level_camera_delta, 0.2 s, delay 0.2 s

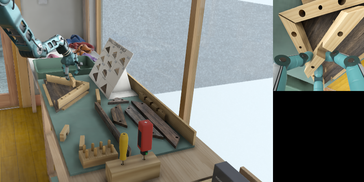R -376 624 1648, -7 98 16, -92 0 -40, 22, tips 0 -21 152, 16 9 151, -16 9 152. Base. Camera 725, 2 39 92, 100 -4 0

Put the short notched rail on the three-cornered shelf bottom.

R499504498501499499485t500510495i497492498m503493497 B500500500
